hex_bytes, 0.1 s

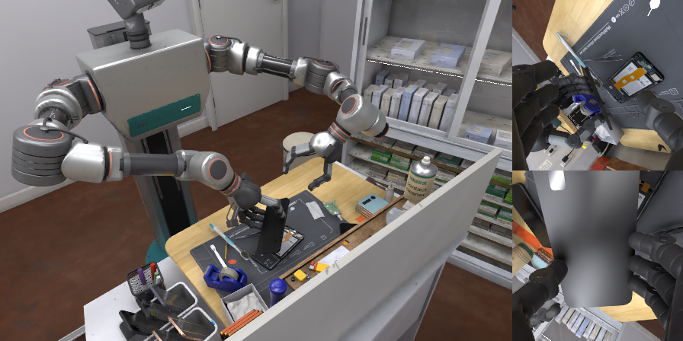R -7 681 691, 57 81 10, -79 51 34, 56, tips 0 -38 145, 23 36 146, 0 36 147, -23 36 147. L 85 625 789, -65 75 -15, 75 60 -26, 73, tips 0 46 145, 23 -44 147, 0 -44 147, -23 -44 147. Base. Camera 792, -4 60 80, 100 6 0

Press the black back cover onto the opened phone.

8037EB8557318C18B2AD38008008008008008008008008008008008008368407D672C89E8A76AF800800800800800800800800800800800800800800800
